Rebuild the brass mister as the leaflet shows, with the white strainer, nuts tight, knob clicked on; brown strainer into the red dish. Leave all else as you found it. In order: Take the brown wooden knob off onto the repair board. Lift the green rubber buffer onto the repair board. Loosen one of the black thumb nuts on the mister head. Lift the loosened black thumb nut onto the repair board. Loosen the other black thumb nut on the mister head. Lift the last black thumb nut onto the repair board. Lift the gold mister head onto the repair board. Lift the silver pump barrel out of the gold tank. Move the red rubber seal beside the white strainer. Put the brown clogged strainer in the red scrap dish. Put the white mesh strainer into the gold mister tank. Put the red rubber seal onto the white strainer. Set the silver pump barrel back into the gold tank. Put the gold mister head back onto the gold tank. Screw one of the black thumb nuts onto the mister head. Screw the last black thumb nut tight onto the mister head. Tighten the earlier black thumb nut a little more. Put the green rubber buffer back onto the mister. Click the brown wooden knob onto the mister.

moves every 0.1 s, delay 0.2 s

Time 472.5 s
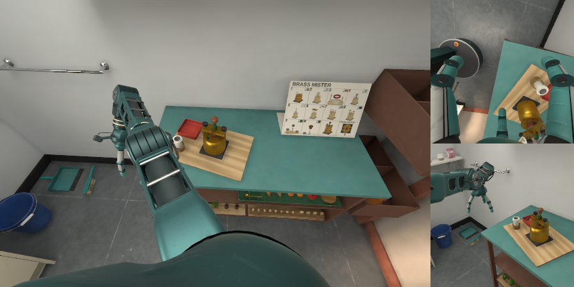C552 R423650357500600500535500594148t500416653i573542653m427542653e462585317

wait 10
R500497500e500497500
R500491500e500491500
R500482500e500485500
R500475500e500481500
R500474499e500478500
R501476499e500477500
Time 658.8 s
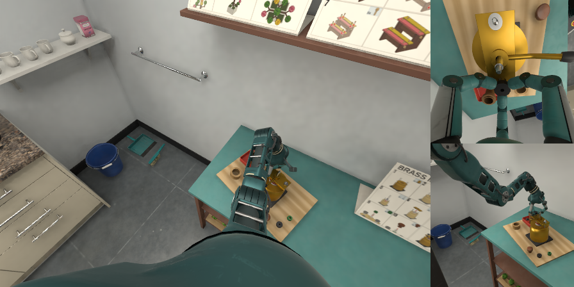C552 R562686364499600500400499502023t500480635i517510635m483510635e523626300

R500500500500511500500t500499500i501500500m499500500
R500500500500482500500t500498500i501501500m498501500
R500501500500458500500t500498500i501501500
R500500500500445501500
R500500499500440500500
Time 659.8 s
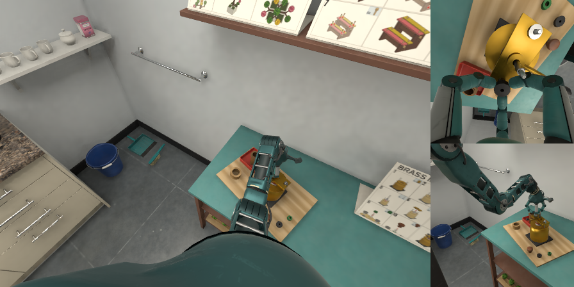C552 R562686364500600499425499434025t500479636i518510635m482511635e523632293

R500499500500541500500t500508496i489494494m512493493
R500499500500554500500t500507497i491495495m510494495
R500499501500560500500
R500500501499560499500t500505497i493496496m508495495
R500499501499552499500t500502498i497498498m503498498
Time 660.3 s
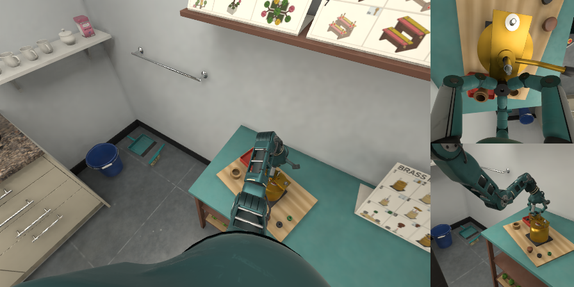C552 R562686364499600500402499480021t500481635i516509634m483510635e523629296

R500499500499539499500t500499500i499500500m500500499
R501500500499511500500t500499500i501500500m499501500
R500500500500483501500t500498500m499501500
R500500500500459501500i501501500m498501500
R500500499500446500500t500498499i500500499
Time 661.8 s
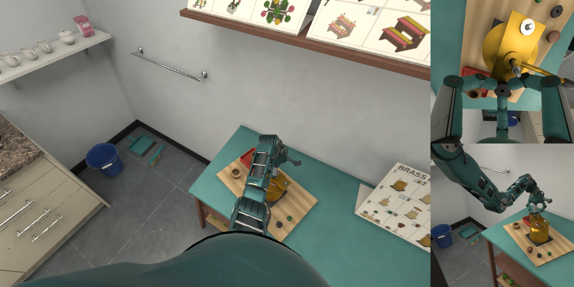C552 R562686364500600500409500459021t500482634i516509634m483510634e523631293

R500499501499553499500t500502499i497498498m504498498
R500499500499539499500t500500499i499500500m501500500
R500500500499511500500t500499500i500500499m499500500
R500500500499483501500t500499499i501500499m499501499
R500500500500459501500t500499499m499501499
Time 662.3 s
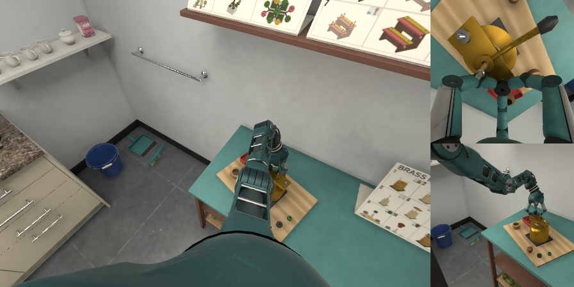C552 R562686364500600500410500544024t500480635i518510635m482510635e525616309

R500500500500446500500
R500500499500440500500
R500500499500440500500t500501502i502501502m499500502
R501500499501448500500t500501501i499499501m501499501
R501501500501460500500t500509496i489494494m511494494
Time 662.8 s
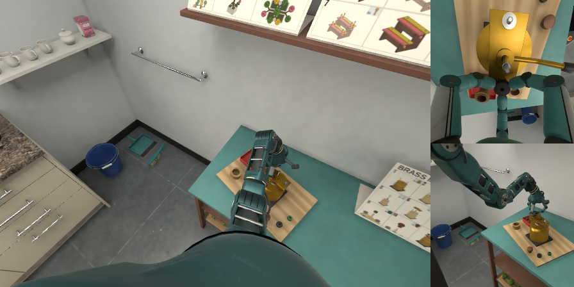C552 R562686364499600499407499463027t500478634i519511634m481511634e523628298

R501501500501477500500t500516490i480488485m520489485
Ri481489485m519489485
R500499500500498500500t500511494i485491489m515491489
Rt500508495i487493491m512493491
Rt500507496i490494493m510494493
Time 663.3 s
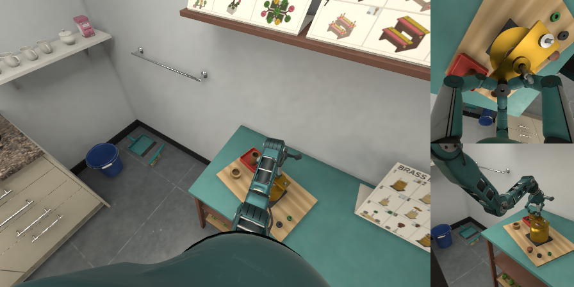C552 R562686364500600500435500424021t500482634i517510634m483510634e524633290

Rt500505497i492495495m508495495
Rt500504498i493496496m507496496
Ri494497497m506497497
Rt500503498i495497497m505497497
R500499499
Rt500502498i496498497m504498497
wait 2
R500500500500514500500t500504498i494497497m506496496
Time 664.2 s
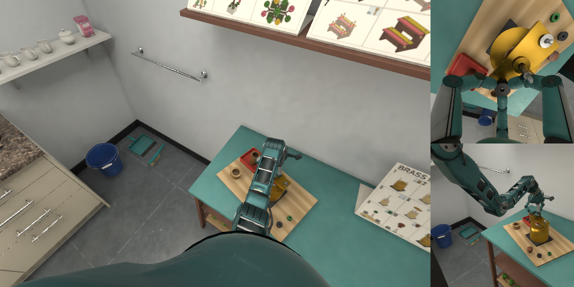C552 R562686364500600500436500423023t500480635i517510635m483510635e524633290

R500500500500530500500t500505498i493496496m507496496
R500500500500545500500t500506497m508495495
R500500500499555500500
R500500500499561500500t500505497m507496495
R500500500500560499500t500504498i495497497m505497497
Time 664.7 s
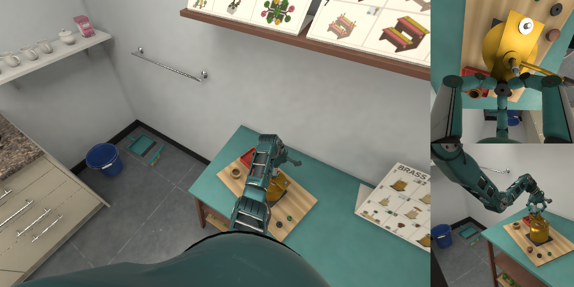C552 R562686364499600500408499461023t500481635i517510635m483510635e523631294

R500499500500551499500t500501499i498499499m502499499
R500499500500536499500t500499500i501500500m499500500
R500499500500508500500t500499500m499501500
R500499500500480500500t500498500i501501500m498501500
R500500500500457501500
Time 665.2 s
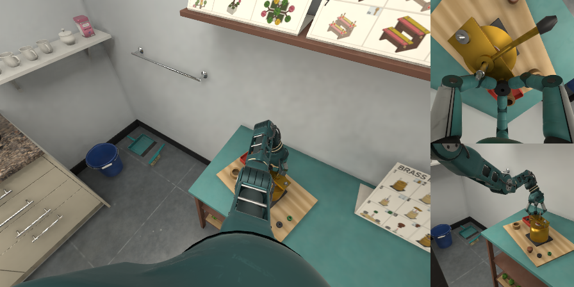C552 R562686364500600500410500544025t500480635i518510635m482511635e525616309

R500500500500444500500
R500500499500439500500m501500500
R500500500501441500500t500502502i499500502m501500502
R501500500501450500500t500503500i497498499m503499499
R501500500501463500500t500509495i488493493m511494493
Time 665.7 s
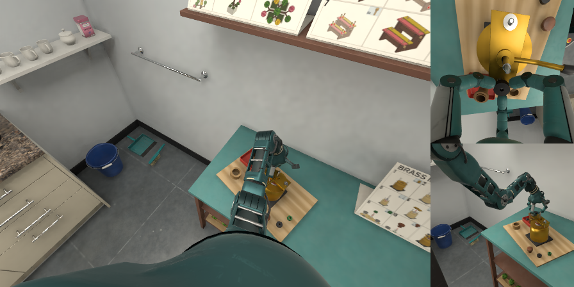C552 R562686364500600499408499461028t500478635i519511635m481511635e523629297

R500500500501492500500t500514490i482489485m518490486
R500500500500520500500t500512492i485491489m516491489
R499500500500543500500t500509494i488493491m513492491
R499499500500555500500t500507496i491495494m510494494
R499499501500560499500t500506497i492496495m508495495
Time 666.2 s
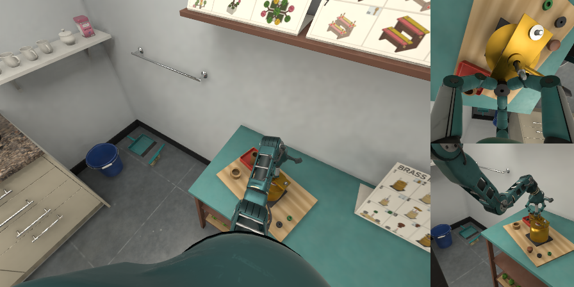C552 R562686364499600500417499444021t500481634i516509634m483510634e523632292

R500499501499560499500t500504498i495497497m506496497
R500499501499551499500t500502499i498499499m502499499
R500499500499537500500t500500499i499500500m500500499
R500499500499509500500t500499500i500500499m499500500
R500500500499480500500t500498499i501500499m499501499
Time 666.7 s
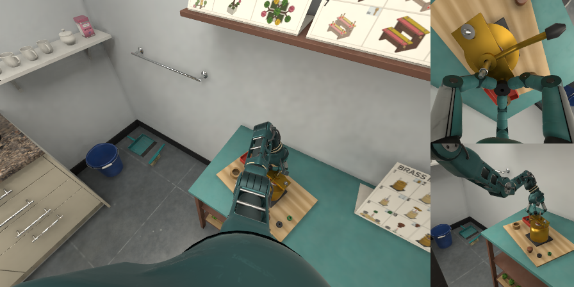C552 R562686364500600500407500537023t500480635i517510635m482510635e525619307

R500500500500457501500
R500500499500445501500m499501500
R500500499500440500500m500500501
R500500499501441500500t500502502i502501502m500500502
R501500500501450500500t500503501i498499500m502499500
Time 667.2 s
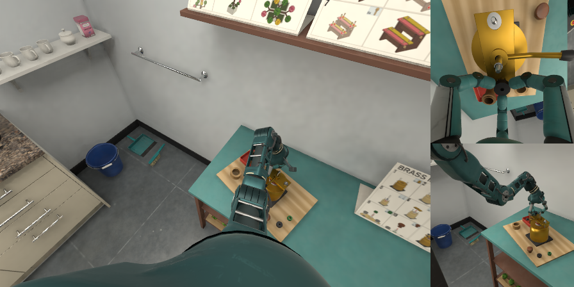C552 R562686364499600499402499482027t500478634i519511634m481511634e523626301

R501500500501464499500t500510495i488493492m512493492
R500501500500492499500t500515489i479488484m520489484
R500500499500520500500t500513491i482490486m518490486
R500500500500543501500t500511493i485491489m515491489
R500500500500555500500t500509494i486492491m513492491
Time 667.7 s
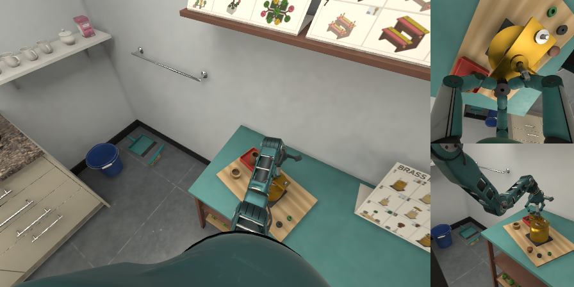C552 R562686364500600500426500433023t500481635i517510634m482510634e523633291

R500500500500560499500t500507495i488493492m512493492
R500500500499560499500t500505497i492495495m508495495
R500500500499552499500t500502499i497498499m503498499
R500500500499537499500t500499500i501500500m499500500
R500500500499508500500
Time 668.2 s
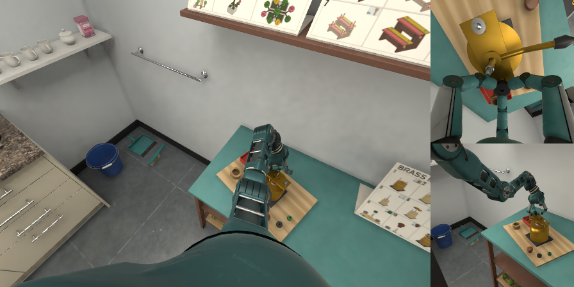C552 R562686364500600500403500524023t500481635i517510634m482510634e524623304

R500500500500480501500t500498500i501501500m498501500
R500500500500457501500
R500500499500445500500
R500500499500440499500m501500500
R500500499500441500500t500502502i499500502m501500502
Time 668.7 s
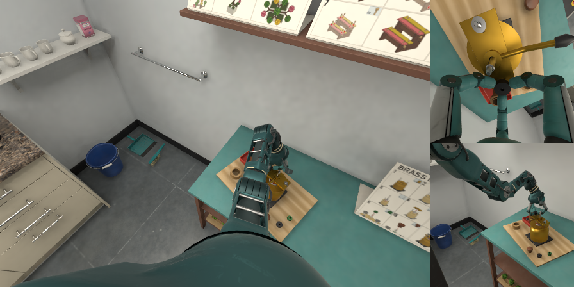C552 R562686364499600500400499503028t500478635i519511635m481511635e524622304

R501500500501449500500t500503500i497499500m502499500
R501500500501461500500t500510495i489494493m511494493
R501500500501478500500t500514490i482490485m518490486
R500500500t500512492i485492489m514492489
Rt500507496i491495494m509495494
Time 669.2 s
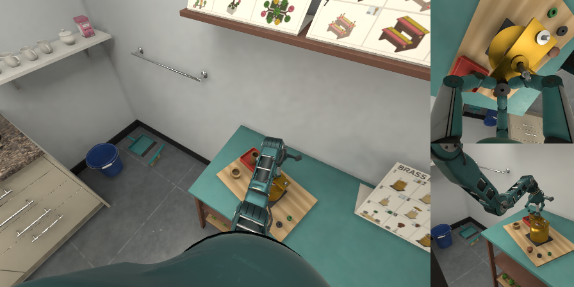C552 R562686364500600500434500425023t500481635i517510635m483510635e524633291

Rt500504497i493496496m506496496
R500499499500502500500t500503498i495497497m505497497
R500499499500514500500i496498498m504498498
R500500500499529500500t500503499
R499500500499544500500
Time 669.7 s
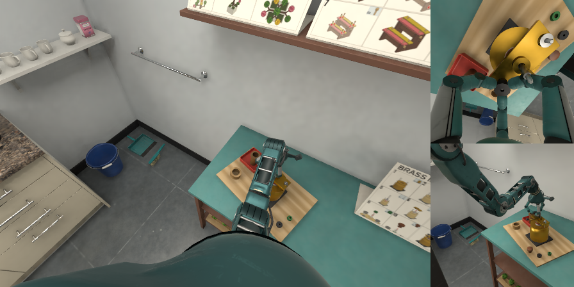C552 R562686364499600500433500425023t500480635i517510635m482510635e524633290

R499500500499555500500t500503498
R500500500500560499500t500504497i495497497m505497497
R500500500499560499500t500503498i496498498m504498498
R500499500499551499500t500501500i498499499m502499499
R500499500499537499500t500499501i501500500m499500500
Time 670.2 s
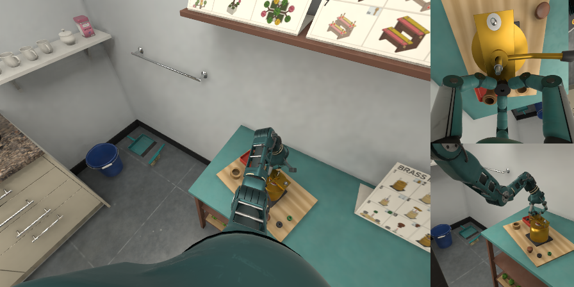C552 R562686364500600501400500504023t500481635i517510635m482510635e523626300

R500499500499508500500t500498500m499501500
R500500500500480501500t500498500i501501500m498501500
R499501500500457501500t500498500
R500500499500445500500t500499500
R500500499500440500500m501500500
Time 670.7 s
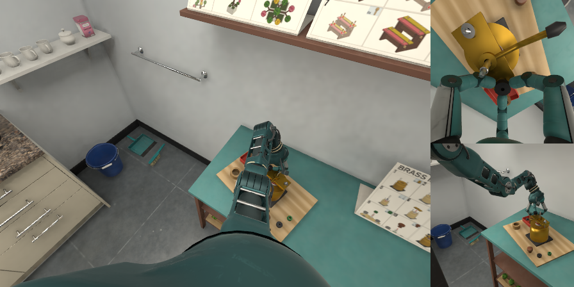C552 R562686364500600500403500524028t500478636i519511635m481511635e525618307

R500500499500440500500t500502500i499499501m501499501
R501500500501449500500i498499500m501499500
R501500500501464500500t500508496i491495494m508495495
R500500500501492500500t500513492i484491488m515491489
R500500500500520500500t500511493i486492490m514492490
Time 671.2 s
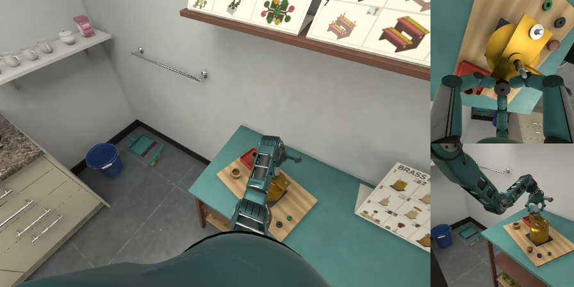C552 R562686364500600499426500433026t500479636i518511636m481511635e523632292

R499500500500543500500t500508495i489493493m512493493
R499500500500555500500
R500500500500560500500m511494493
R500500500500560499500t500506497i492495495m508495495
R500500500499552499500t500502499i497498498m503498498
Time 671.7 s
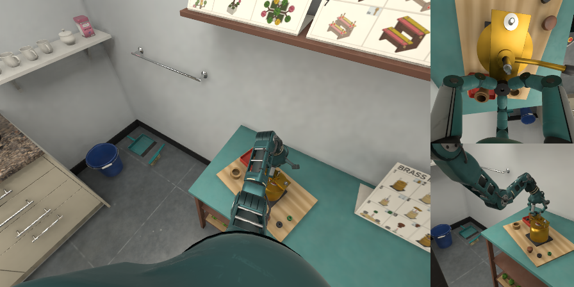C552 R562686364499600500402499482023t500481635i517510635m483510635e523629297

R500499500499537499500t500499500i501500500m499500500
R500499500499508500500t500499500
R500500500499480500500t500498500i501501500m498501500
R499500499500458501500
R499500499500445501500m499500500
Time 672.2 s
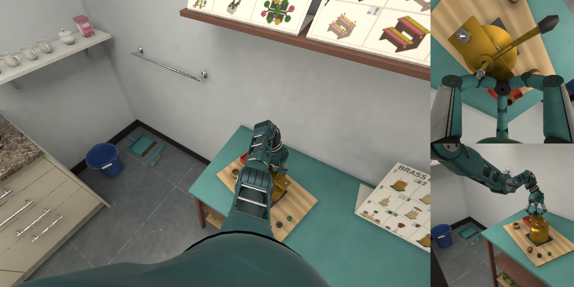C552 R562686364500600500407500537026t500479636i519511635m482511635e525616309

R500500499500440500500t500500499
R501500499501441499500t500500501i499499502m501500502
R501501499501449500500t500503499i497498499m503498499
R501501500501463500500t500510496i488493493m512493493
R501500500500492500500t500516490i481489485m519489485
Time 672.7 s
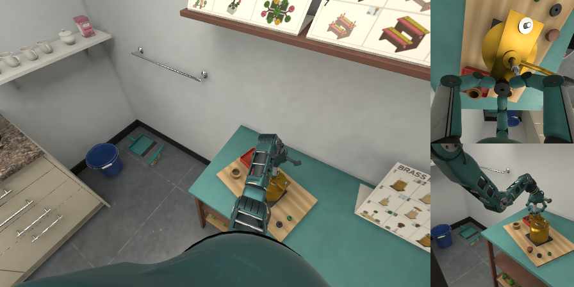C552 R562686364500600500417500444027t500478636i519511636m481511636e523631294

R500500500500521500500t500514492i483490487m517490487
R499500500500543500500t500510494i487492491m514492491
R499499500500555500500t500508495i490494493m511494493
R500499500500561500500t500506496i492496495m508495495
R500499500499560500500t500504498i495497497m505497497
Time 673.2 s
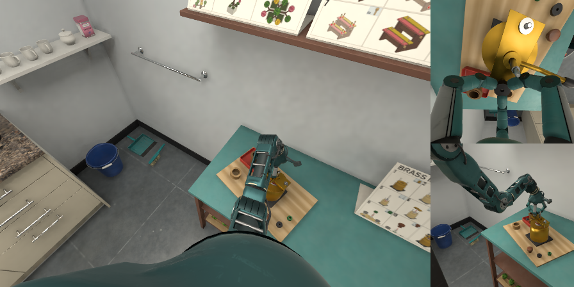C552 R562686364500600500408500461021t500481635i516509634m483510634e523631294

R500499500499551499500t500501499i498499499m502499499
R500499500499537499500t500499500i499500500m501500500
R500499500499509500500i500500499m499500500
R500500500499480500500t500499500i501500500m499501500
R500500500500457500500t500498499m498501499
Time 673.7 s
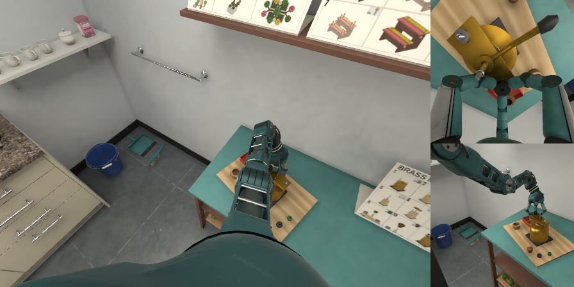C552 R562686364500600501410500544024t500480635i518510635m482510635e525616309

R500500499500445500500i500500499
R500500498500440500500i500500499m499500500
R500500499500441500500t500502502i501501501m501500502
R501500500500450500500t500503500i497498499m503498499
R501500500500461500500t500510495i487493492m512493492
